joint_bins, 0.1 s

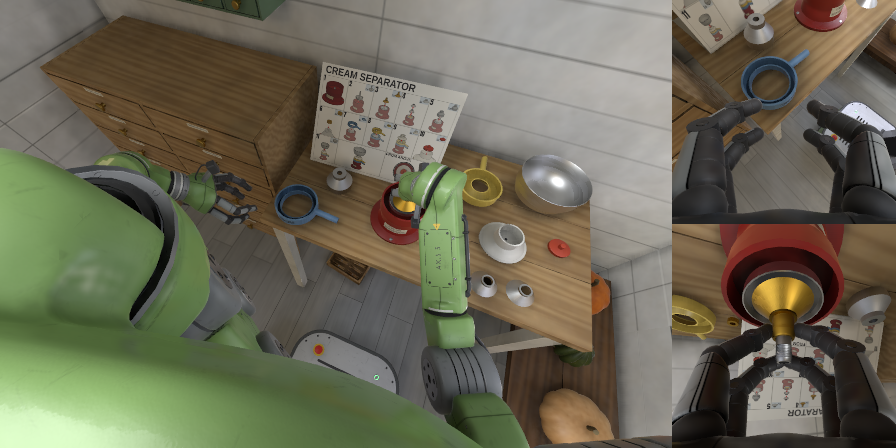R joints -27 -17 60 76 144 98 69, 566 19 157, 59 18 -79, -29 96 0, 17, tips 18 -17 146, 18 17 146, -18 5 142, -18 -6 142. L joints 64 -37 88 56 114 -157 65, 355 393 153, 47 -49 -73, -72 -69 -1, 47, tips 18 31 147, 18 -31 147, -18 -31 147, -18 31 147. Torso joints 668. Base. Camera 92 27 736, 44 19 -88, 40 -92 0

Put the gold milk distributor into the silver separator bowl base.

128 128 128 128 128 128 128 6 128 128 128 128 128 128 128 128 128 128 128 128 128 128 128 128 128 128 128 95 128 128 128 128 128 128 128 128 128 128 128 128 128 128 128 128
